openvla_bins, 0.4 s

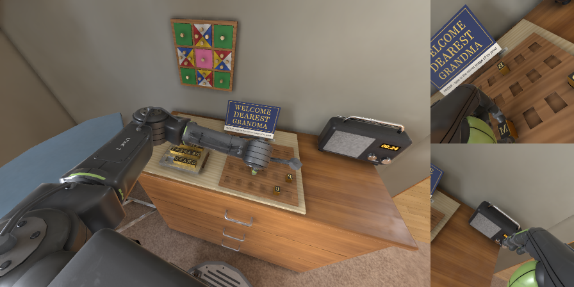R 446 3 252, 0 71 71, 40 -65 65, 96, tips 15 -12 123, 21 106 124, 4 106 125, -13 107 122, -28 104 102. L 152 97 599, 0 71 71, -29 68 -68, 9, tips 15 -30 124, 15 -65 125, 7 -43 71, -10 -40 62, -21 -39 57. Base. Head 24 45. Camera 533, 0 -71 -71

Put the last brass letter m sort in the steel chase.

128 128 128 128 128 128 255 128 128 128 128 128 128 128 128 128 128 128 128 128 128 128 124 115 116 128 128 128 0 128 128 128 128 128 128 128 128 126 128 128 127 128 128 127 128 128 128 128 128
